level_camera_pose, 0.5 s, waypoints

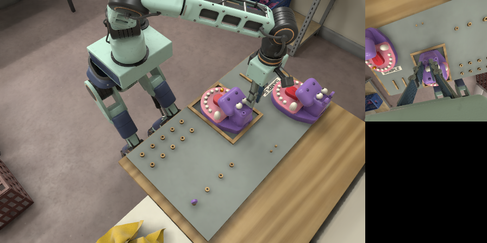R 232 700 524, 0 100 0, -73 0 -68, 19. Base. Camera 865, 0 85 53, 100 0 0
R558675381500600500427500432019 B500500500

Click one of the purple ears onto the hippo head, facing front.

R558676381500600500426500433011
